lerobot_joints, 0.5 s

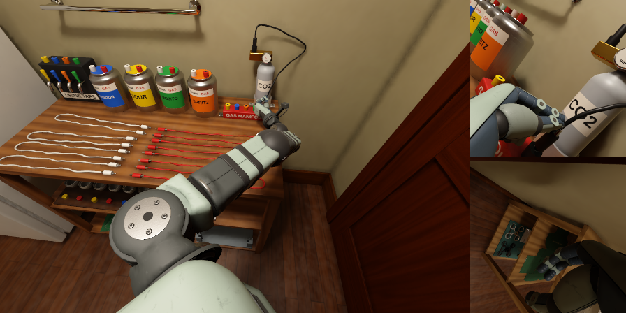R joints 162 22 -36 117 58 -40 -3, 162 -507 164, -65 39 -66, -12 -90 -42, 26, tips 13 20 104, 20 58 105, 5 59 105, -8 34 56. L joints 86 7 -13 42 59 11 135, 651 539 106, 87 50 -2, 50 -87 1, 0, tips 18 -41 105, 23 -44 106, 7 -46 106, -8 -35 51. Torso joints 593. Base. Head 52 50. Camera 93 53 583, 40 51 -76, 78 -62 0
{"right_j1.pos": 161.6, "right_j2.pos": 22.4, "right_j3.pos": -35.9, "right_j4.pos": 116.7, "right_j5.pos": 57.7, "right_j6.pos": -40.2, "right_j7.pos": -2.9, "right_grip.pos": 32, "right_thumb_x.pos": 12.7, "right_thumb_y.pos": 20.1, "right_thumb_z.pos": 104.3, "right_index_x.pos": 19.9, "right_index_y.pos": 58.4, "right_index_z.pos": 105.3, "right_middle_x.pos": 5.1, "right_middle_y.pos": 58.6, "right_middle_z.pos": 105.5, "right_ring_x.pos": -8.4, "right_ring_y.pos": 33.8, "right_ring_z.pos": 55.7, "left_j1.pos": 86.5, "left_j2.pos": 6.7, "left_j3.pos": -12.9, "left_j4.pos": 42.2, "left_j5.pos": 59.5, "left_j6.pos": 11.0, "left_j7.pos": 135.4, "left_grip.pos": 0, "left_thumb_x.pos": 17.6, "left_thumb_y.pos": -40.8, "left_thumb_z.pos": 104.5, "left_index_x.pos": 23.0, "left_index_y.pos": -44.1, "left_index_z.pos": 106.1, "left_middle_x.pos": 6.6, "left_middle_y.pos": -46.2, "left_middle_z.pos": 105.9, "left_ring_x.pos": -8.3, "left_ring_y.pos": -34.8, "left_ring_z.pos": 50.5, "t1.pos": 593.0, "forward.pos": 0.0, "left.pos": 0.0, "turn_left.pos": 0.0, "pan.pos": 51.6, "tilt.pos": 50.0}

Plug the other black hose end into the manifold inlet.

{"right_j1.pos": 161.5, "right_j2.pos": 22.2, "right_j3.pos": -35.8, "right_j4.pos": 116.4, "right_j5.pos": 57.8, "right_j6.pos": -40.5, "right_j7.pos": -3.2, "right_grip.pos": 32, "right_thumb_x.pos": 12.5, "right_thumb_y.pos": 20.0, "right_thumb_z.pos": 104.4, "right_index_x.pos": 20.1, "right_index_y.pos": 58.2, "right_index_z.pos": 105.5, "right_middle_x.pos": 5.1, "right_middle_y.pos": 58.8, "right_middle_z.pos": 105.5, "right_ring_x.pos": -8.4, "right_ring_y.pos": 33.7, "right_ring_z.pos": 55.4, "left_j1.pos": 86.9, "left_j2.pos": 6.7, "left_j3.pos": -12.5, "left_j4.pos": 42.4, "left_j5.pos": 59.4, "left_j6.pos": 11.2, "left_j7.pos": 134.9, "left_grip.pos": 0, "left_thumb_x.pos": 13.7, "left_thumb_y.pos": -52.2, "left_thumb_z.pos": 99.7, "left_index_x.pos": 17.7, "left_index_y.pos": -33.0, "left_index_z.pos": 102.2, "left_middle_x.pos": 5.3, "left_middle_y.pos": -38.8, "left_middle_z.pos": 102.2, "left_ring_x.pos": -8.3, "left_ring_y.pos": -34.8, "left_ring_z.pos": 49.7, "t1.pos": 591.9, "forward.pos": -0.3, "left.pos": -0.2, "turn_left.pos": 0.0, "pan.pos": 51.5, "tilt.pos": 50.0}
